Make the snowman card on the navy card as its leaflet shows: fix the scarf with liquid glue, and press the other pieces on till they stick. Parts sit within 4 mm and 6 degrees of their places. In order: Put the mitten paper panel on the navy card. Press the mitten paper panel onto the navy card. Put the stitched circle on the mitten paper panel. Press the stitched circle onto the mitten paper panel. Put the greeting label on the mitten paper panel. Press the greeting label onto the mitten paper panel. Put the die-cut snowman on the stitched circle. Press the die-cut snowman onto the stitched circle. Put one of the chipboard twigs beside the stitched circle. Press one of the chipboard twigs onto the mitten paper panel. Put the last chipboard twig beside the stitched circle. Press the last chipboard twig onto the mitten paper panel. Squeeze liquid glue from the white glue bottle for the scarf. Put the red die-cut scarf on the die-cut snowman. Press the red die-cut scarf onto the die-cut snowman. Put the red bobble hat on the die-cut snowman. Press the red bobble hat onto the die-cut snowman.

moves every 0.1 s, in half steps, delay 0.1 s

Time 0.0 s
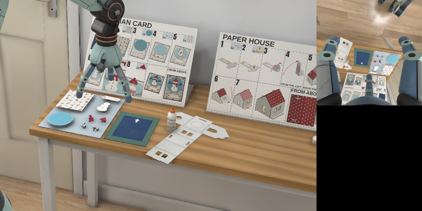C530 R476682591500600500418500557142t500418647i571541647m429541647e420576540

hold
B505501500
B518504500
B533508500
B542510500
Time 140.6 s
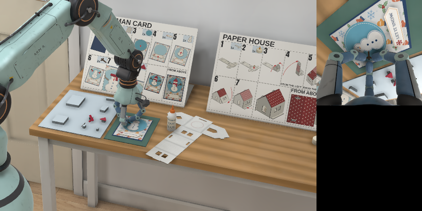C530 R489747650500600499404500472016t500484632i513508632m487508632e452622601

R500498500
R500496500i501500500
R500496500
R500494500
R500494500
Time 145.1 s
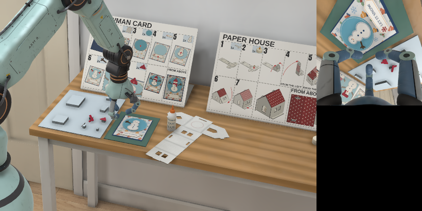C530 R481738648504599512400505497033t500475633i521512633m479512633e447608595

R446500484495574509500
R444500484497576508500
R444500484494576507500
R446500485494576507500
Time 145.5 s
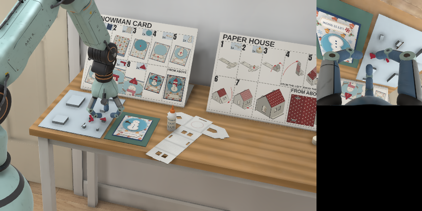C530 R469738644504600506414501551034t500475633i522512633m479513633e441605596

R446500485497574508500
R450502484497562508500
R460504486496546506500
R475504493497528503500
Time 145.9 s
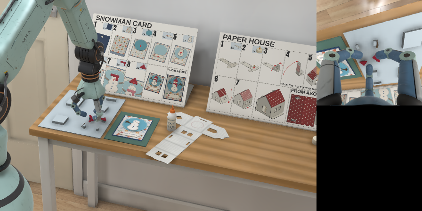C530 R457738641501600501452499588034t500475633i522512633m479513633e436603596

R486504497499514503500
R495504498500506500500
R500502500500502500500
hold
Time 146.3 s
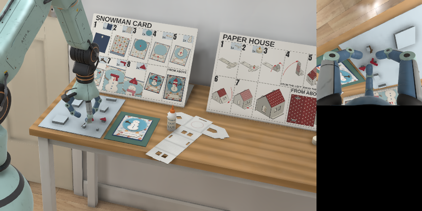C530 R454739640500600500465500594034t500475633i522512633m479513633e435602597

hold
hold
R506508500
R511516500500502500500
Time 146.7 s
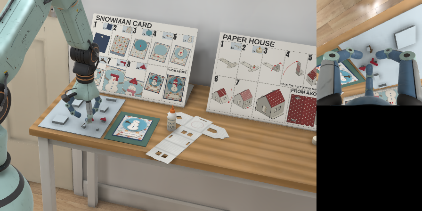C530 R454739640500600500465500594034t500475633i522512633m479513633e435603597

R508520499
R504520500
R501518502
R500514500
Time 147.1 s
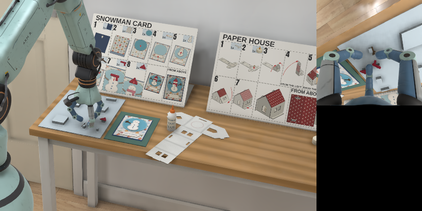C530 R455743640500600500466500594034t500475633i522512633m479513633e437606599

R500510500
R500506500
hold
hold
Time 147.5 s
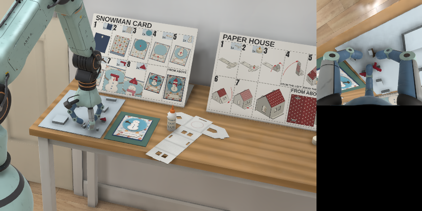C530 R455745640500600500466500594034t500475633i522512633m479513633e437607600

hold
R504500498
R508500499
R510500498
R510500498
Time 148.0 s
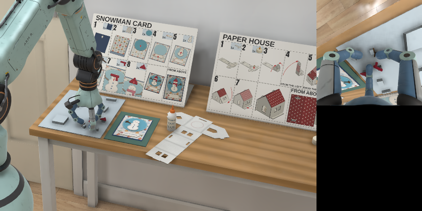C530 R456745640500600500466500594034t500475633i522512633m479513633e438607600

R510500498
R510500498
R512502497
R513502499i496497498
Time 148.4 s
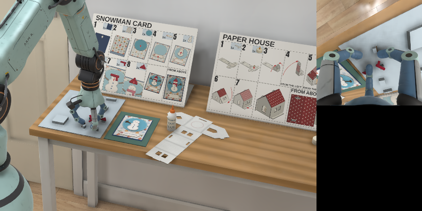C530 R458745639500600500466500594037t500475633i526515634m479513633e439607599

Ri493496498
Ri491495497
R504496498i489494496
R504490498i488493496
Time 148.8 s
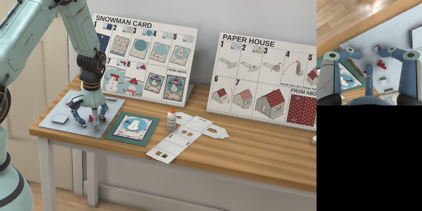C530 R459745639499600500466500594039t500475633i528516635m479513633e439608599

R497478499i487492495
R487470501i495497498
R473476503i502501501
R465486504i505503502
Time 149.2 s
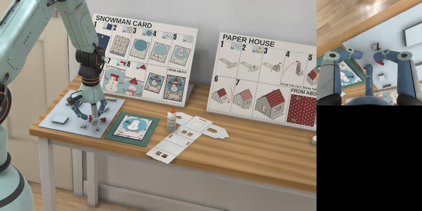C530 R457740639500600500466500594030t500475633i517510631m479513633e438604597

R473492503
R486496502
R494498500
hold
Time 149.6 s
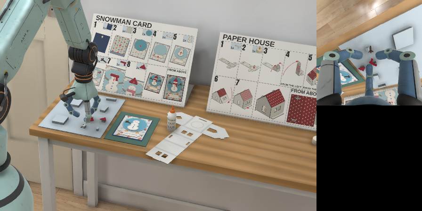C530 R452738640500600500466500594034t500475633i521513633m479513633e434602597

hold
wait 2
R495500504t500497500i503501500m497501500
R490502508500498500500
R491506510500484500500i502501500
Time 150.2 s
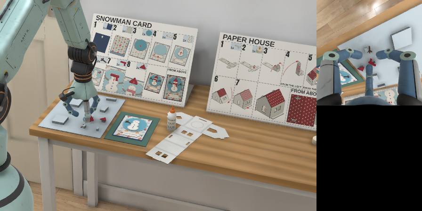C530 R452738641500600500466500594037t500473633i523513633m477513633e434602597

R492508508500464500500m499501500
R493510505500444500500
R495514504500430500500
R497516503500422500500
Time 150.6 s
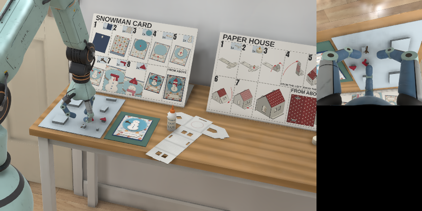C530 R450740642500600500437500578040t500472633i524514633m476514633e433603599

R499516503500424500500
R501514502500436500500
R500514500500452500500
R499516498502470499500
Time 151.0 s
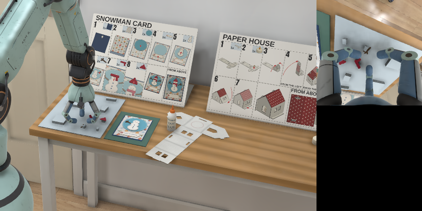C530 R450744643500600500407500536040t500472633i524514633m476514633e434606601

R500516500502486499500
R500514500500494500500
R500512500
R500510500
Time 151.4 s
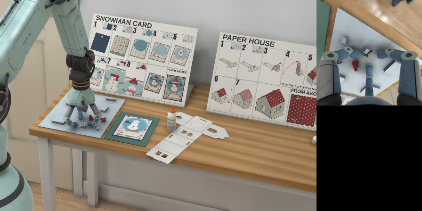C530 R450747643500600500403500526040t500472633i524514633m476514633e434608602

R500506500
hold
hold
R494502500
R488502503t500506500i496498500m504497500
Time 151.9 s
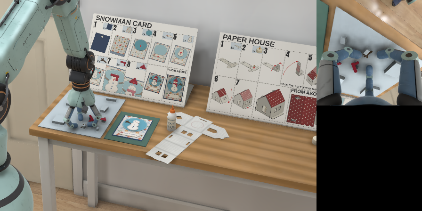C530 R450748643500600500403500526040t500472633i524514632m476514633e435609603

R486502502
R486502502i496498500m504498500
R488502503t500503500i496498500m504498500
R488502503i496498500m504498500
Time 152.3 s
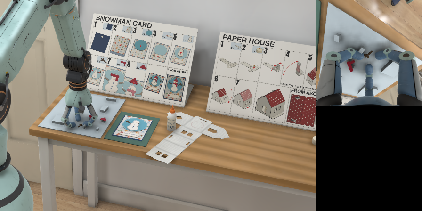C530 R447748643500600500403500526029t500478632i520511632m480511632e433609603

R487502501t500502500
R487502501t500499500i499500500m501500500
R486502503t500501499i497498498m503498498
R486502503t500502499
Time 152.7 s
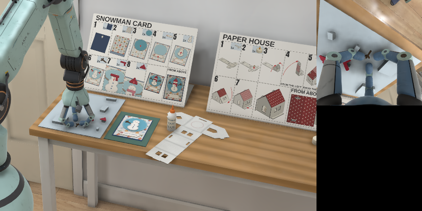C530 R444748644500600500403500526023t500479632i517510632m483509632e432609603

R490500502t500502500i498499499m502499499
hold
R502494499t500501500i499500500m501500500
R502492499t500500501i502501502m498501502
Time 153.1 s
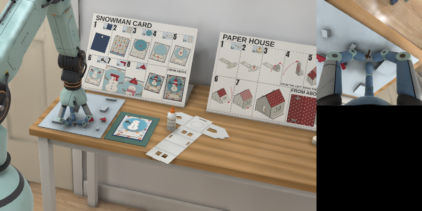C530 R443748644500600500403500526019t500481632i514508630m486508631e431609604

Rt500500501
hold
Rt500498501i503502501m497502501
R500492500t500490500i509505500m491506500
R500480500t500490500i509505500
